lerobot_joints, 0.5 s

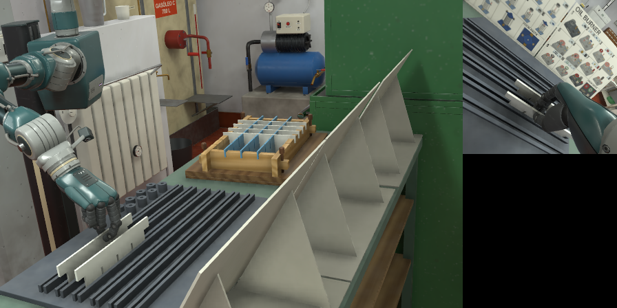R joints 57 105 -76 71 117 -40 -21, 351 -720 69, 0 0 -100, 93 -36 0, 0, tips 15 40 124, 24 54 126, 6 54 125, -10 40 60, -21 40 54. Torso joints 659. Base. Camera 719 -1637 551, -11 94 -34, 99 9 -7
{"j1.pos": 56.7, "j2.pos": 105.5, "j3.pos": -76.2, "j4.pos": 71.4, "j5.pos": 117.4, "j6.pos": -39.7, "j7.pos": -21.3, "grip.pos": 0, "thumb_x.pos": 15.4, "thumb_y.pos": 39.6, "thumb_z.pos": 123.6, "index_x.pos": 23.9, "index_y.pos": 53.7, "index_z.pos": 125.9, "middle_x.pos": 6.5, "middle_y.pos": 54.1, "middle_z.pos": 124.7, "ring_x.pos": -9.7, "ring_y.pos": 40.1, "ring_z.pos": 59.5, "little_x.pos": -21.2, "little_y.pos": 39.9, "little_z.pos": 53.9, "t1.pos": 658.9, "forward.pos": 0.0, "left.pos": 0.0, "turn_left.pos": 0.0}

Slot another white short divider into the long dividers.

{"j1.pos": 56.3, "j2.pos": 108.2, "j3.pos": -61.9, "j4.pos": 73.9, "j5.pos": 111.0, "j6.pos": -52.7, "j7.pos": -17.0, "grip.pos": 0, "thumb_x.pos": 16.7, "thumb_y.pos": 52.0, "thumb_z.pos": 119.2, "index_x.pos": 21.8, "index_y.pos": 44.7, "index_z.pos": 122.9, "middle_x.pos": 5.9, "middle_y.pos": 48.3, "middle_z.pos": 121.9, "ring_x.pos": -9.7, "ring_y.pos": 41.1, "ring_z.pos": 57.5, "little_x.pos": -21.3, "little_y.pos": 40.9, "little_z.pos": 51.5, "t1.pos": 658.8, "forward.pos": 0.0, "left.pos": 0.0, "turn_left.pos": 0.0}
